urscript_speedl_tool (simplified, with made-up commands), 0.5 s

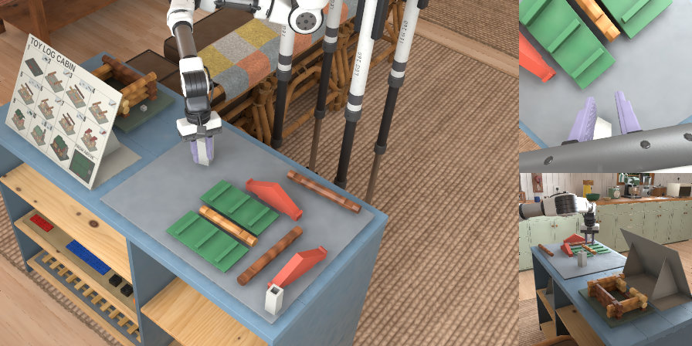R -97 1232 1317, 8 99 -15, -92 2 -39, 28. Base. Camera 1360, 3 70 71, 100 -5 0

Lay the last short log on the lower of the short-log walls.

speedl(in_tool([0.217, -0.018, 0.104, 0.07, -0.20, -0.57]), a=5)
rq_move(190)
set_base([0.000, 0.000, 0.000])
